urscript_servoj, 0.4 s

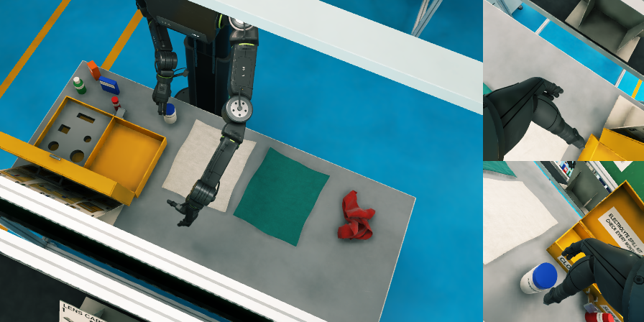R joints -27 9 -41 125 -31 -66 32, 268 -25 131, 0 -1 -100, 99 16 0, 75, tips 13 -5 105, 20 82 105, 5 83 105, -8 33 55, -18 33 50. L joints 71 24 -74 29 91 -61 72, 694 234 245, 4 -78 -63, -42 -59 69, 81, tips 13 10 103, 18 -89 104, 3 -90 105, -11 -90 102, -24 -88 86. Torso joints 916. Base. Camera 1056 537 1894, -36 -9 -93, -39 92 6
servoj([-0.4795, 0.1607, -0.7176, 2.1843, -0.5387, -1.1580, 0.5612]) # right
rq_move(19) # right
set_thumb([0.013, -0.005, 0.105]) # right
set_index([0.020, 0.082, 0.105]) # right
set_middle([0.005, 0.083, 0.105]) # right
set_ring([-0.008, 0.033, 0.055]) # right
set_little([-0.018, 0.033, 0.050]) # right
servoj([1.2343, 0.4192, -1.2965, 0.5125, 1.5859, -1.0654, 1.2591]) # left
rq_move(0) # left
set_thumb([0.013, 0.010, 0.103]) # left
set_index([0.018, -0.089, 0.104]) # left
set_middle([0.003, -0.090, 0.105]) # left
set_ring([-0.011, -0.090, 0.102]) # left
set_little([-0.024, -0.088, 0.086]) # left
set_torso([0.916])
set_base([0.000, 0.000, 0.0000])

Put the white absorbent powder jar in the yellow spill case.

servoj([-0.4792, 0.1417, -0.7385, 2.1599, -0.5607, -1.1496, 0.5722]) # right
set_index([0.020, 0.083, 0.106]) # right
set_ring([-0.008, 0.034, 0.055]) # right
